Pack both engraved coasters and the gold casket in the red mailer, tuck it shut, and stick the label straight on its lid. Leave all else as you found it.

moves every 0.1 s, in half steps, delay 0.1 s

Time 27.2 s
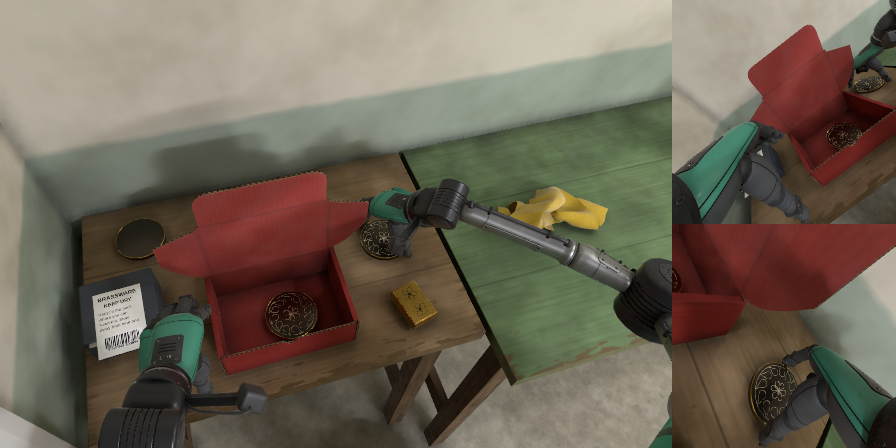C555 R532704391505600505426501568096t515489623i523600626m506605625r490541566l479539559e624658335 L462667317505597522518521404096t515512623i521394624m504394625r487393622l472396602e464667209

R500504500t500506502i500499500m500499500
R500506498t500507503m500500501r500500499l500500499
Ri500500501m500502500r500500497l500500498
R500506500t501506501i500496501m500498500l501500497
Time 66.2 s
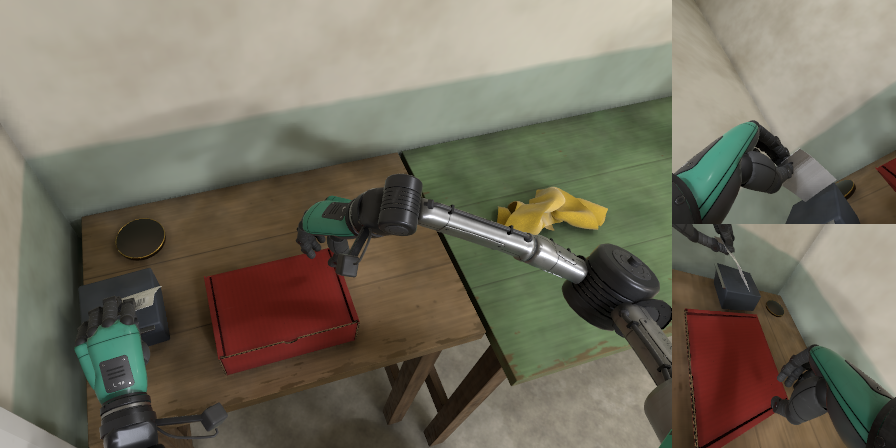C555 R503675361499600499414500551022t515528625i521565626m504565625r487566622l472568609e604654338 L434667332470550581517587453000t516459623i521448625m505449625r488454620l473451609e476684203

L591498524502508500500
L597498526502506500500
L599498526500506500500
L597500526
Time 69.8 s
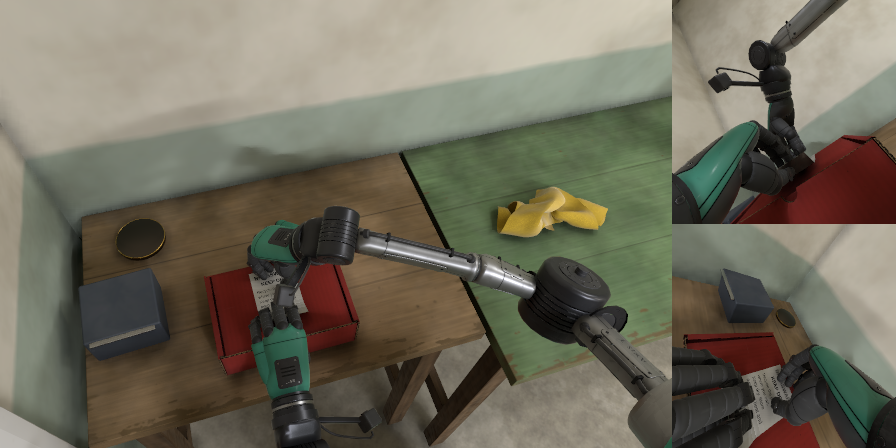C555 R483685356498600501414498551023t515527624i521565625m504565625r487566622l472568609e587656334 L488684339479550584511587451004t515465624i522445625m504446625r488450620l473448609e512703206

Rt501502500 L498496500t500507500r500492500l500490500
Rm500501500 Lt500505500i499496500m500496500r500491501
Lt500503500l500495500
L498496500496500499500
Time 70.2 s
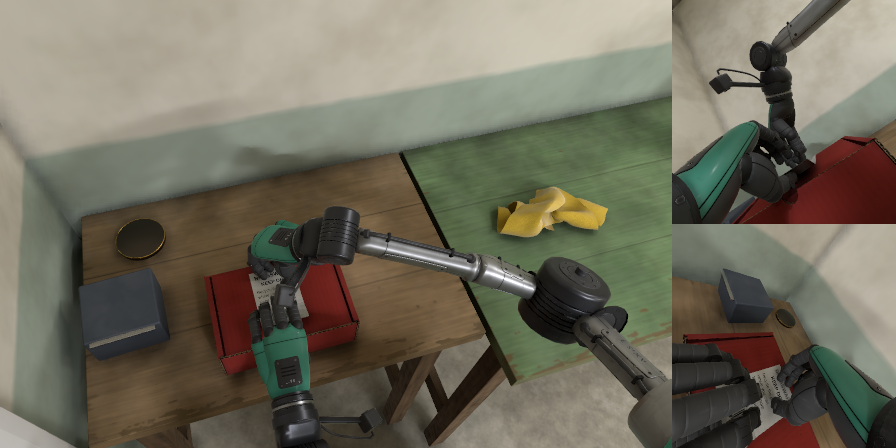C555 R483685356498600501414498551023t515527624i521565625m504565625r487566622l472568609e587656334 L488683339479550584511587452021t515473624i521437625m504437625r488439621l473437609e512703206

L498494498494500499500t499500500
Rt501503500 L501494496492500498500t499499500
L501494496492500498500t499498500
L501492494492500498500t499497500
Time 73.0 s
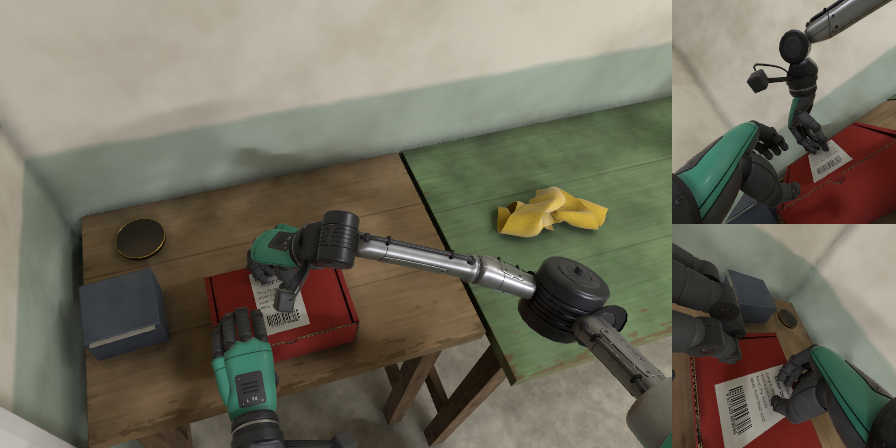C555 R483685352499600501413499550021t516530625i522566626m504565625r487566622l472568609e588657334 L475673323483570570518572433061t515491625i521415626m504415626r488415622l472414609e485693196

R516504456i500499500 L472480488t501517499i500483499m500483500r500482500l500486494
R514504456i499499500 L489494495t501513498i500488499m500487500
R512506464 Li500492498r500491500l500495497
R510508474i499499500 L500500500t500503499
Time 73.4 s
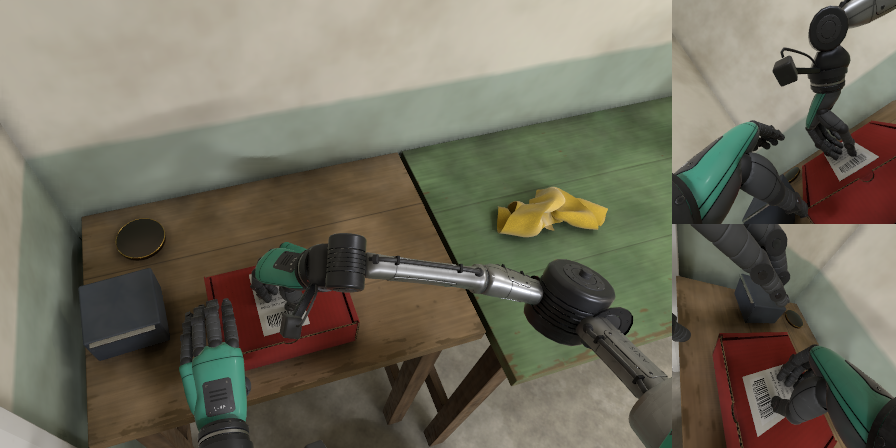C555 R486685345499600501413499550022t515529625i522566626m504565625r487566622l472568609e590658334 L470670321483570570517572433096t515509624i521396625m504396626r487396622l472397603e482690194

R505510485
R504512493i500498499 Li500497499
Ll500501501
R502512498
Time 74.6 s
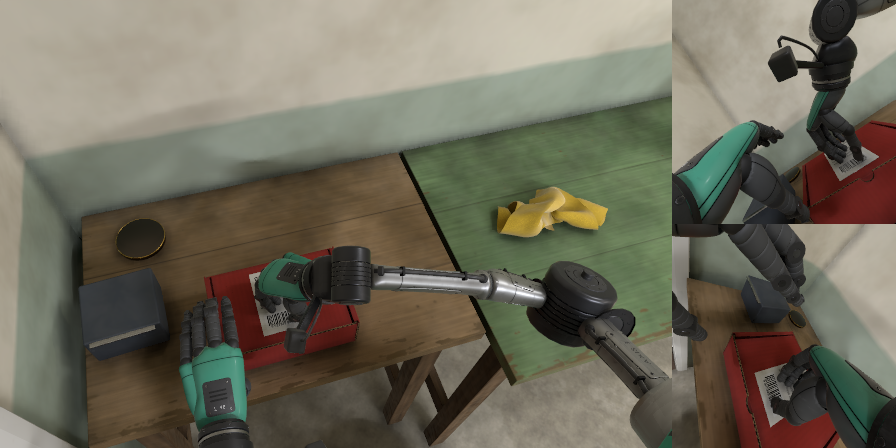C555 R487685341500600501413499550023t515528624i521565626m504566625r487566622l472568609e591659334 L470670321483570570518572433096t515512623i521395624m504394626r487393622l472396602e482690194

R527446508t500487500i500514500m500514500r500513500l500513500
R535442510t500484500i500516500m500515500r500515500l500514500
R535444510t500482500i500517500m500517500r500517500l500517499e524474513
R531454509t500482500i500517500m500517500r500517500l500516497
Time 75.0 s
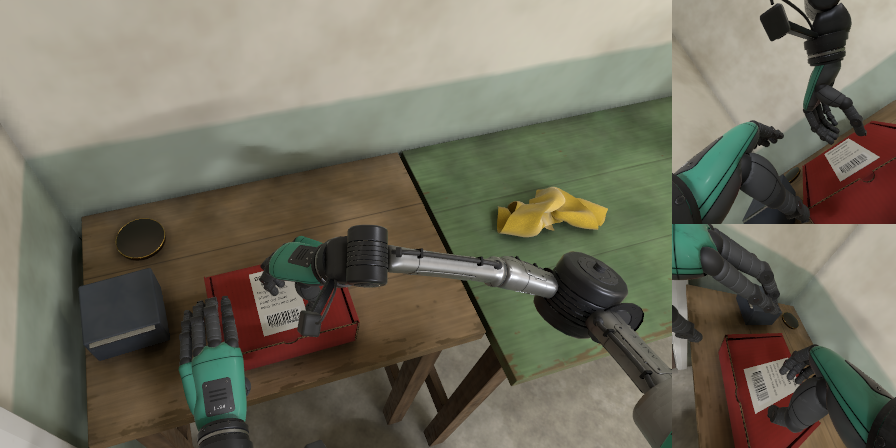C555 R493673343500600501413499550058t515510625i521584626m504583625r487584622l472586609e595654336 L470669321483570570517572433096t515512623i521395624m504394626r487393622l472396602e482690194

R525464510t501485501i500517500m500518500r500518500l500515495
R513478505t500484499i500515499m500517500r500515500l500512494
R506490501t500489498l500508496
Ri500504499r500506499
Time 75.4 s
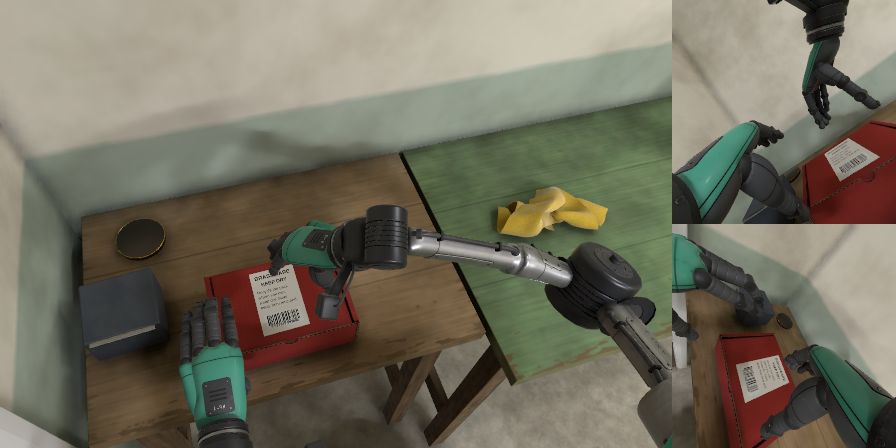C555 R497668344500600501413499550096t515491624i521604625m504605626r487603622l472601604e597652338 L470670321483570570518572433096t515512623i521395624m504394626r487393622l472396602e482690194

hold
hold
Rr500501500
hold
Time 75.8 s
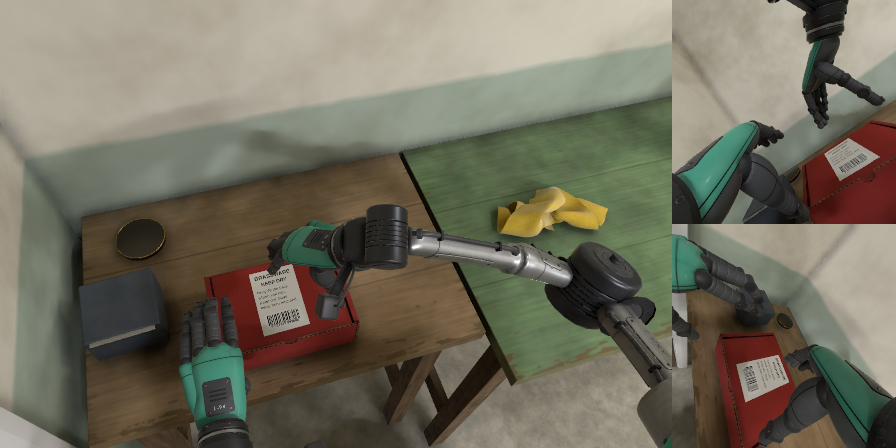C555 R497668344500600501413500550096t515488623i521605624m504606626r487606621l472604602e597652338 L470670321483570570518572433096t515512623i521395624m504394626r487393622l472396602e482690194

R500500500
hold
hold
hold
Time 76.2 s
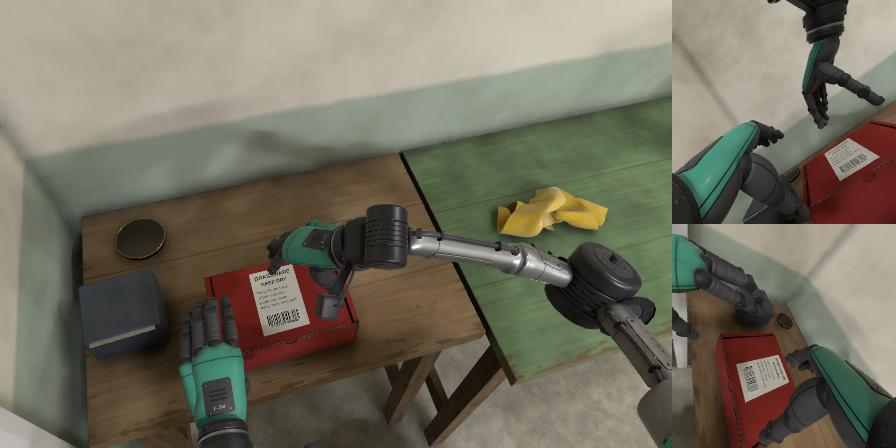C555 R497668344500600501413500550096t515488623i521605624m504606626r487607621l472604602e597652338 L470670321483570570518572433096t515512623i521395624m504394626r487393622l472396602e482690194

done
